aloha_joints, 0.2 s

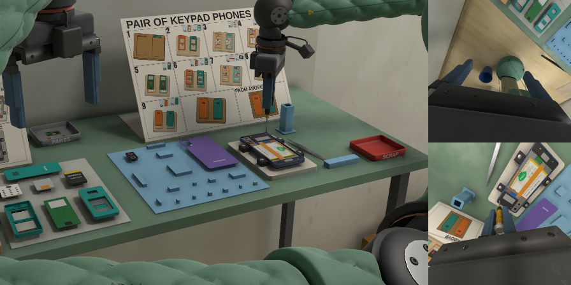R joints 130 60 -122 118 -71 84 28, 652 -326 106, -1 1 -100, -40 92 1, 15. L joints 119 65 -83 120 -61 112 -118, 550 328 302, 0 0 -100, 0 -100 0, 110. Torso joints 489. Camera -111 798 604, 58 -71 -41, -77 -64 3
[2.085, 1.127, -1.441, 2.093, -1.058, 1.953, -2.059, 1.00, 2.277, 1.050, -2.136, 2.062, -1.243, 1.474, 0.488, 0.13, 0.489]

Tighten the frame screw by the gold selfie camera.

[2.085, 1.127, -1.441, 2.093, -1.058, 1.953, -2.059, 1.00, 2.301, 1.046, -2.171, 2.070, -1.246, 1.446, 0.961, 0.00, 0.489]
